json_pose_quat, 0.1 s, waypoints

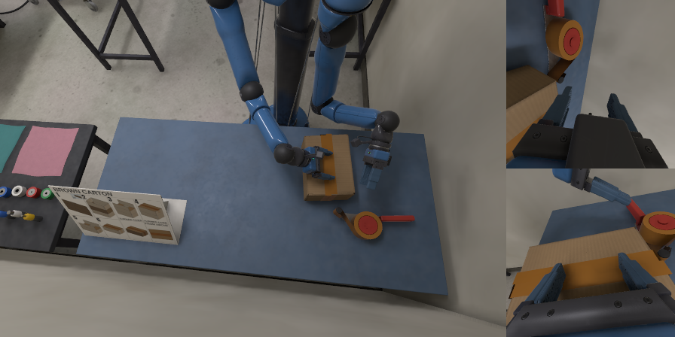R 353 386 122, -38 76 -53, 89 45 0, 94. L 392 527 199, 86 18 -47, 44 18 88, 65. Base. Camera 782 330 1067, -28 -21 -94, -47 88 -6
{"right": {"position": [0.353, 0.386, 0.122], "rotation": [0.411, -0.460, -0.745, -0.253], "gripper": 0.094}, "left": {"position": [0.392, 0.527, 0.199], "rotation": [0.341, 0.514, 0.687, 0.385], "gripper": 0.065}, "base": [0.000, 0.000, 0.000]}

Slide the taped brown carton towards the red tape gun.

{"right": {"position": [0.344, 0.397, 0.113], "rotation": [0.409, -0.463, -0.745, -0.251]}, "left": {"position": [0.393, 0.529, 0.197]}}
